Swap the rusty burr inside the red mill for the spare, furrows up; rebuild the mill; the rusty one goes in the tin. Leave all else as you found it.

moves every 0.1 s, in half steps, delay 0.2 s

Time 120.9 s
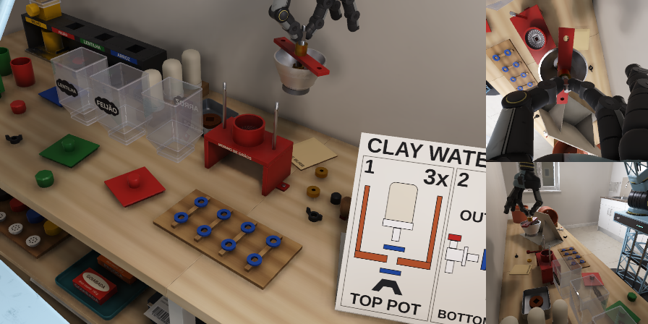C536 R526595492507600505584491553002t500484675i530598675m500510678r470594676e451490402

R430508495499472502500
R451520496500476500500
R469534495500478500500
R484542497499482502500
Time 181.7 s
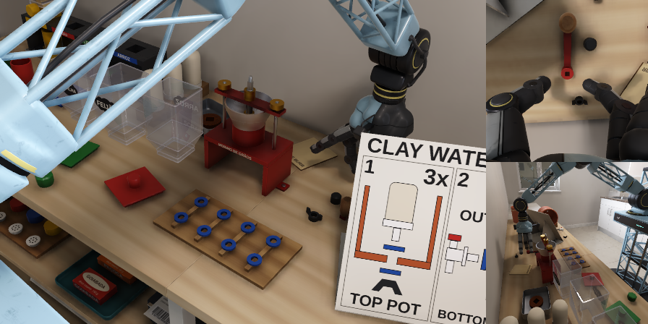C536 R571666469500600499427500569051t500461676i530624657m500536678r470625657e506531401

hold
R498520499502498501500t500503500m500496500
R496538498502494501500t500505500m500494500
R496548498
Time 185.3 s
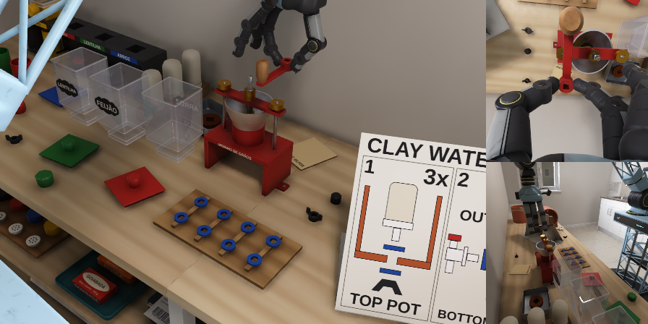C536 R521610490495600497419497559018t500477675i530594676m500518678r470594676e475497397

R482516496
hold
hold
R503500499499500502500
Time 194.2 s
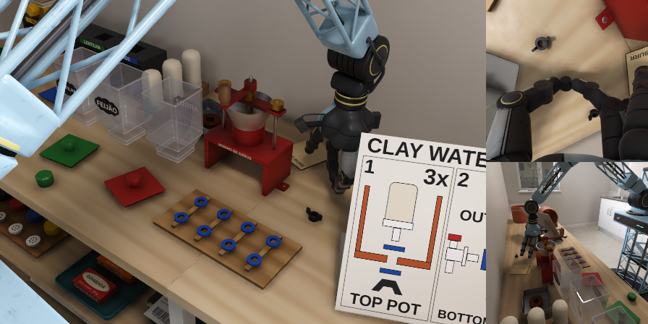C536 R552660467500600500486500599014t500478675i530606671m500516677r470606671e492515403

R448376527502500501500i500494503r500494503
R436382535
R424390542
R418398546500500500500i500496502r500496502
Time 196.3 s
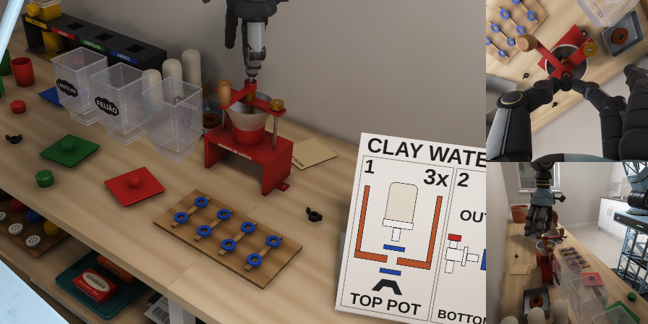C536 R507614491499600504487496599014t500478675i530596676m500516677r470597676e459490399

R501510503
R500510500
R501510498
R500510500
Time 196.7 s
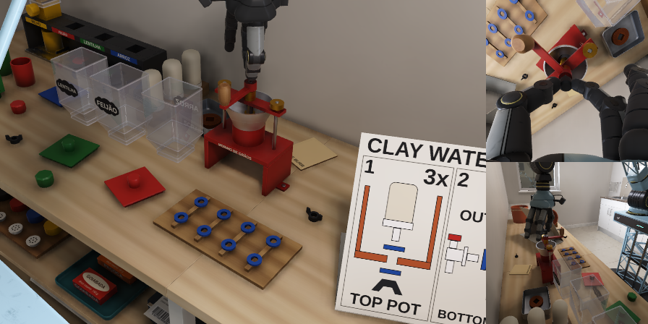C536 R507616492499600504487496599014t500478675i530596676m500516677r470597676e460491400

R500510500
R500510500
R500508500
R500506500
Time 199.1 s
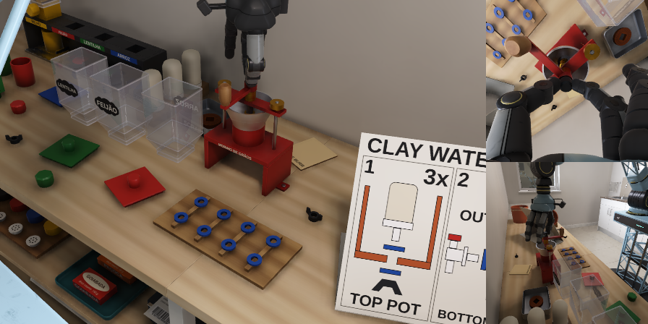C536 R507619491500600504487496599014t500479674i530594676m500516677r470594676e460492400

R500496500
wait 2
R500496500t500519492m500471486
R500494500t500500499m500499500
Rt500499500m500500501
Rm500500499
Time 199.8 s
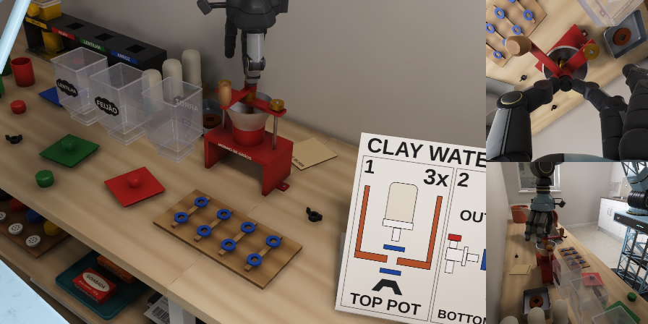C536 R507619492499600504487496599015t500478675i530594676m500516677r470594676e460492400

Rt500500499m500500499
R500498500i500502499m500500499r500502499
Rt500496500i500504498m500505500r500504498
R500494500t500490501i500515492m500512500r500517491
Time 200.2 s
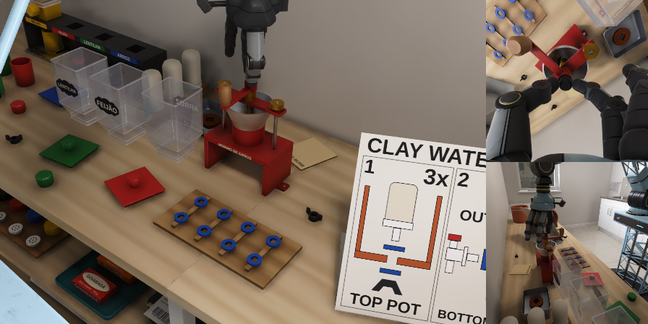C536 R507618492499600504487496599020t500475675i530594676m500518678r470594676e460492400

R500478500t500485501i500517491m500516500r500520489
R500458500t500486501i500521487m500515500r500517490
R501430498498500499500t500487500i500517488m500512500r500515489
R500410500496500500500t500492500i500512491m500508500r500511492
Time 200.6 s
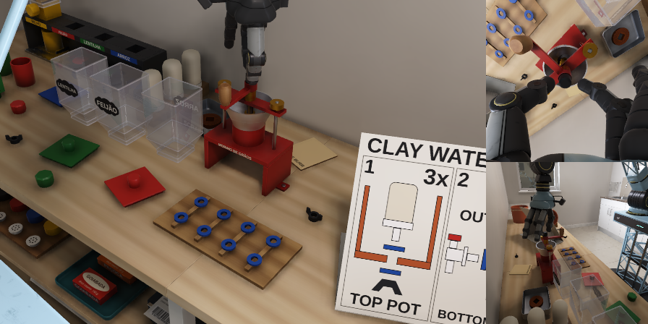C536 R507613492500600504487496599045t500464676i530612667m500533678r470613666e459490399

R500408500496500500500t500496500
R500424500496500500500t500499500i500503497r500504497
R502454501496500500500r500501499
R502480501i500501499
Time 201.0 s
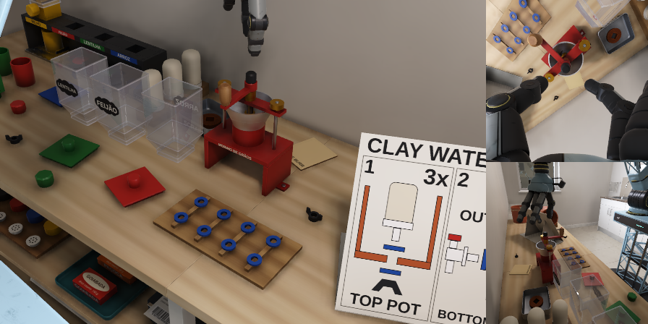C536 R507596491500600501486499599060t500457676i530624658m500540678r470624658e456486395

R500496500i500504496
Rr500503498
Ri500504496
Ri500504496r500502498
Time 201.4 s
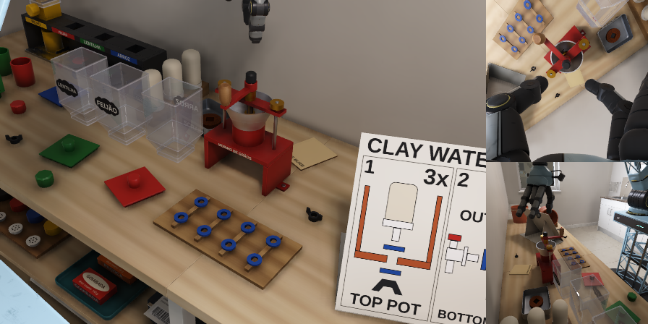C536 R507593492500600500486500599060t500457676i530622659m500540678r470622660e456486395

Rr500501499
hold
hold
hold
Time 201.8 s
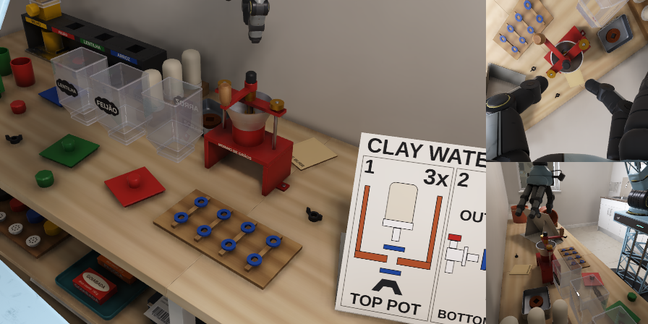C536 R507593492500600500486500599060t500457676i530622659m500540678r470625657e456486395

hold
hold
hold
hold
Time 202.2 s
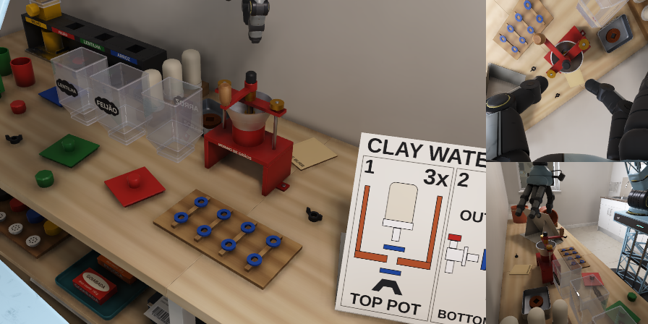C536 R507593492500600500486500599060t500457676i530622659m500540678r470625657e456486395

hold
hold
hold
hold
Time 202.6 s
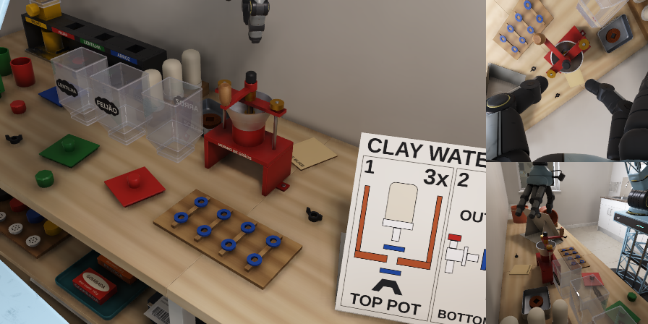C536 R507593492500600500486500599060t500457676i530622659m500540678r470625657e456486395

done
